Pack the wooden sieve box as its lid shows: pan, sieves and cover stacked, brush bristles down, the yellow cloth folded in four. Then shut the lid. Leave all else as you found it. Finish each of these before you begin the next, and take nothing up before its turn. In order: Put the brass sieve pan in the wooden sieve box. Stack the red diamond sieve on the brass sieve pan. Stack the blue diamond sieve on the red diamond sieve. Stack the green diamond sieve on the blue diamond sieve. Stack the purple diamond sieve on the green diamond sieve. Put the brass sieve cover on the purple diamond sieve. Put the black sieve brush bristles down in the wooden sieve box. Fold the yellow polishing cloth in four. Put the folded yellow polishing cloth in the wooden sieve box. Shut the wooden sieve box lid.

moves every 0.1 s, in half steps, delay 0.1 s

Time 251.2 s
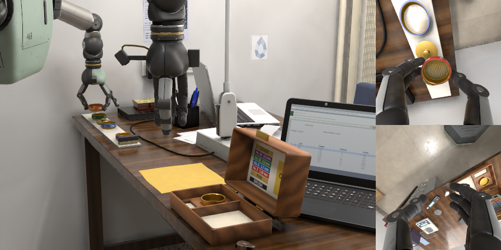C514 R489560504500600500509500600046t500467645i523531646m500531646r477531646e423472476 L412612782500600501400500492052t500531645i523465646m500461647r477415642e361506743

L537496392498518499500r500504502
L540496395498518499500
L541496393498524499500
L544496394498532499500r500503501e516508509
L545496399500536500500
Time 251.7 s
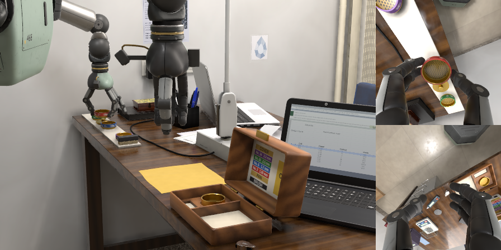C514 R489560504500600500509500600046t500467645i523531646m500531646r477531646e423472476 L423611753500600500401500512052t500531645i523465646m500461647r477418644e359505741

L547498400500534500500
L545498399498532499500r500502501
L548496396498532499500e564512523
L550496396498530499500e583516522
L550496403500528500500e598514523
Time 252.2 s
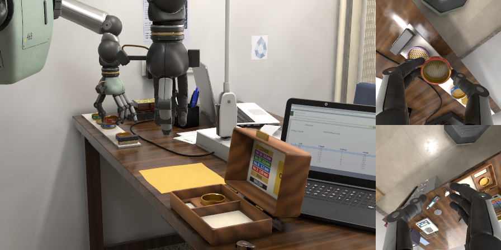C514 R489560504500600500509500600046t500467645i523531646m500531646r477531646e423472476 L436611725500600501409500542052t500531645i523465646m500461647r477422645e371508746

L549496398500528500500
L551496399498528499500
L551496401498528499500
L551496399498528499500
L549496400498526499500
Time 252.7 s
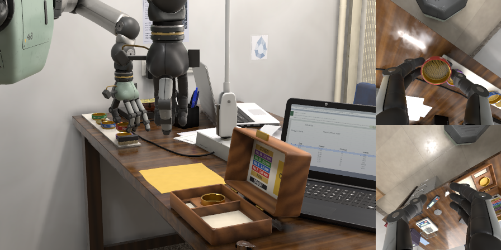C514 R489560504500600500509500600046t500467645i523531646m500531646r477531646e423472476 L450610698500600500424500565052t500531645i523465646m500461647r477422645e402511750

L551496399500526500500
L551496399500528500500e644512445
L551496401498526499500e630500437
L551494399498526499500e628486421
L549496398500528500500e625472410
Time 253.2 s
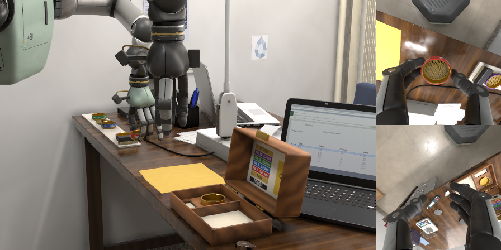C514 R489560504500600500509500600046t500467645i523531646m500531646r477531646e422472476 L466610668500600500444500583052t500531645i523465646m500461647r477422645e446513733

L549496400500528500500e608476405
L551496399498528499500e594478402
L551496401498526499500e579478399
L550496405499526497500e568482400
L550494403499528497500
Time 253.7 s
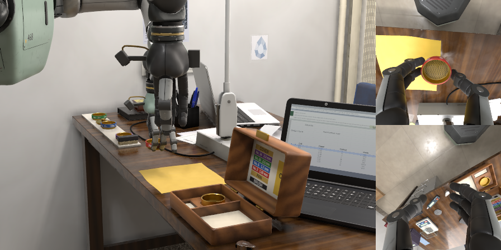C514 R489561504500600500509500600046t500467645i523531646m500531646r477531646e422472476 L478609643500600500465500594052t500531645i523465646m500461647r477422645e467508712

L550494403498528499500
L548500404500526500500
L551496401500526500500
L551496401498528499500e525496395
L550496403498528499500
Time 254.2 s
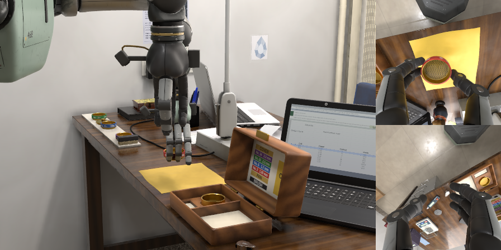C514 R489560504500600500509500600046t500467645i523531646m500531646r477531646e423471475 L492608616499600500490500599052t500531645i523465646m500461647r477422645e480507685

L550494403499526497500
L551494401499526497500
L550496403501526498500
L549496405500526500500
L549496405498526499500
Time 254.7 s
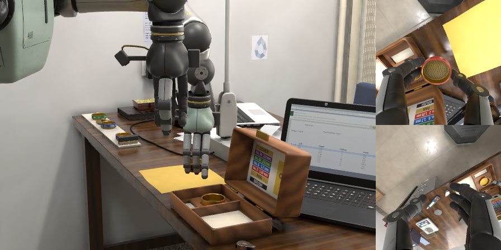C514 R489560504500600500509500600046t500467645i523531646m500531646r477531646e422471476 L506608589500600501515499599052t500531645i523465646m500461647r477422645e482507655

L548498408499526497500
L538498426499522497500
L527496448499514497500
L514496475499508497500
L504496495
